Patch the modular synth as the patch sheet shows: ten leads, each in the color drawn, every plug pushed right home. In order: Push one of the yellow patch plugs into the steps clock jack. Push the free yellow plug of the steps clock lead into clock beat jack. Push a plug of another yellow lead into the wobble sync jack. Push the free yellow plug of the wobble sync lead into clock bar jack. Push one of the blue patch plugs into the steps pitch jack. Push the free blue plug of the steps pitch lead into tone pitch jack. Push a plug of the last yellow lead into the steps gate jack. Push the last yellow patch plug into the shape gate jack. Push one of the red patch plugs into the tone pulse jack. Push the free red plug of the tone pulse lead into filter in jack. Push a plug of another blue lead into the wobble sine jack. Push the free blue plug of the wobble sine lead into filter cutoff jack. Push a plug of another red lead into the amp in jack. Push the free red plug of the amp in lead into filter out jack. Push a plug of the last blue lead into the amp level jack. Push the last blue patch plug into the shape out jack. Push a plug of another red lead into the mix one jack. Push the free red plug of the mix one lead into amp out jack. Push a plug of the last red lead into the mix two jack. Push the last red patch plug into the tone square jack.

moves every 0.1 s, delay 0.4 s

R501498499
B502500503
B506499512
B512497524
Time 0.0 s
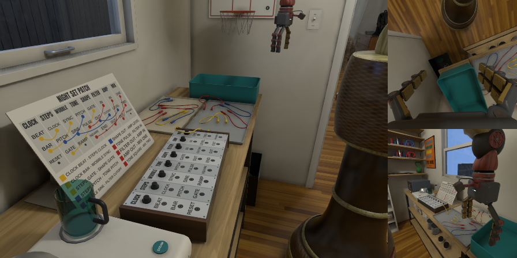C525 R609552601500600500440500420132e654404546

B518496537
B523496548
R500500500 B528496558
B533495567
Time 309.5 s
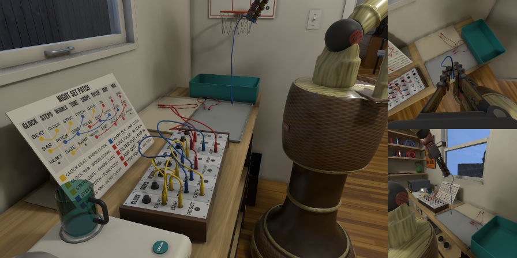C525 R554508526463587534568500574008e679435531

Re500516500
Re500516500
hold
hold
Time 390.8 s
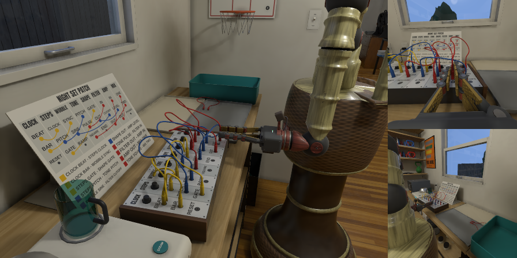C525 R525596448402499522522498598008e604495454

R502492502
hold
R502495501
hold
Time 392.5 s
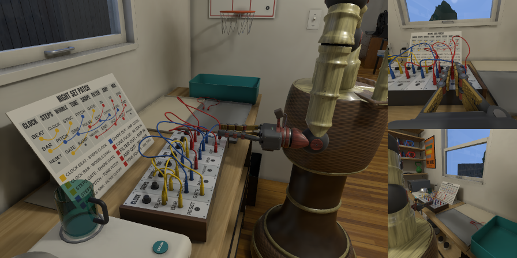C525 R524594448402500522522498598008e604493455

R502504501
R502505501
R503506501
hold
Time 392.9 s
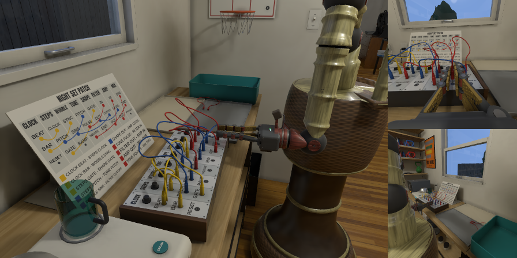C525 R523596448402500522522499598008e603494455

hold
hold
hold
hold
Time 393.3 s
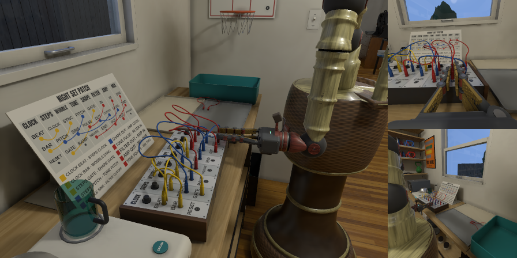C525 R524598448402499522522499598008e603496454

hold
R502502501
R502505501
R502507501
R502508501
R502506501
hold
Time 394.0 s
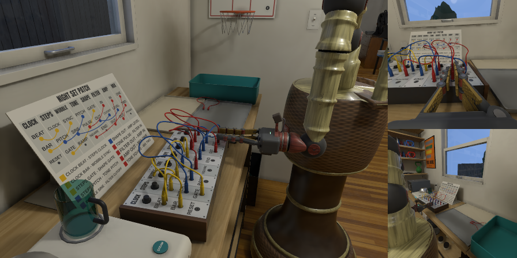C525 R524598448402499522522499598008e603498454

hold
R502502501
R502500501499499498510
R502499501499499498509
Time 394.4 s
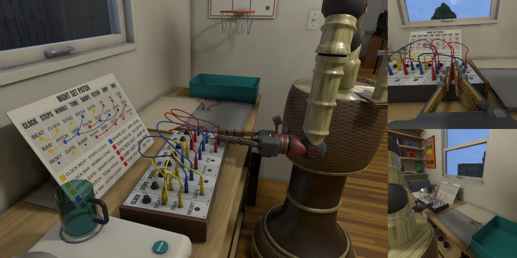C525 R524599448402498522522499598008e602499453

hold
R503499501500500499500
hold
hold
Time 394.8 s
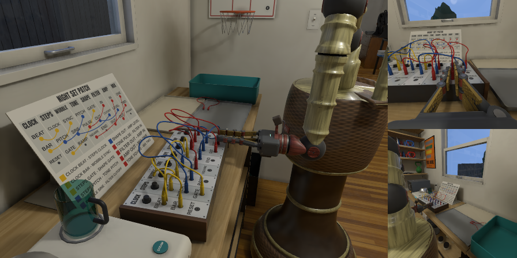C525 R524599448402498522522499598008e602499454

R501498501
R506498500
R515498498
R532496493
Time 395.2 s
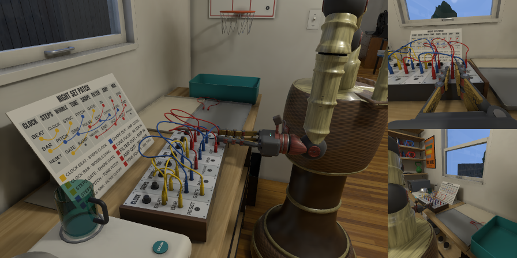C525 R524600448402499521521499598017e603498454

R546493490500500500507
R547478492
R538461498
R522445506
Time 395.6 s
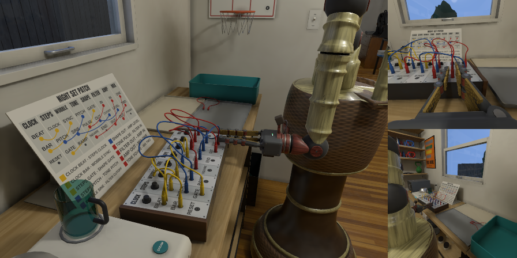C525 R528600447402499521521499598017e607497452

R509437512499501500500
R502433513497503499500
R501433515494506497500
R499437523489510494500e513442553
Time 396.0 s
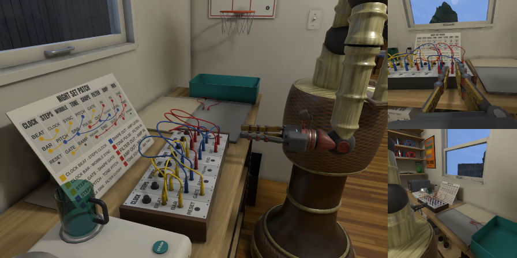C525 R544592445402500521521499598017e618490451

R496445534486513491500
R492464549483515490500
R488482560482516489500
R485496565482516488500
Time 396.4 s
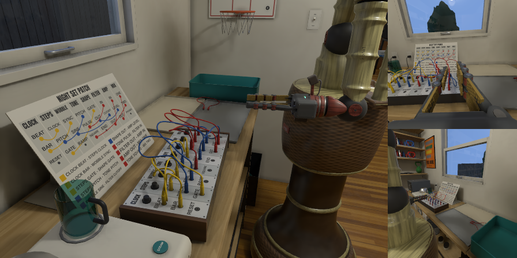C525 R546567450403504524524502597024e624465466

R484501566481516488500
R485504566481516488500
R486504566481516488500
R487504564482516488500
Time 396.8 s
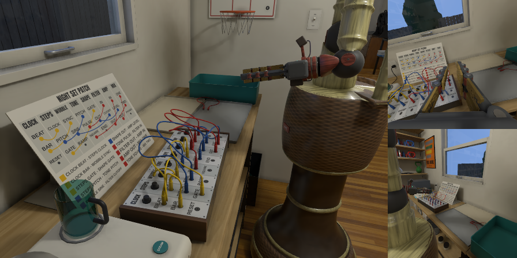C525 R543552468411525538543518589024e628445491

R486504563482516488500
R486504562483515488500
R485503563483515489500
R486503563483515489500
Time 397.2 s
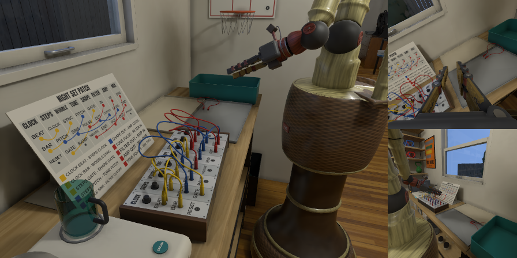C525 R535554494427551546565529571024e631437509

R485503563483515489500
R485504564482515489500
R485504565482516488500e459493516
R486512563483516488500
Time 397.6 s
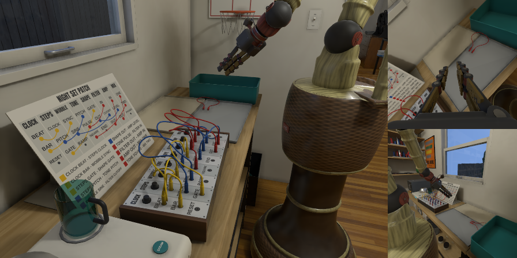C525 R529556519448573544583531547024e633431517

R487522558483515488500
R492540543483515489500
R495553526483515489500
R500562510486512491500
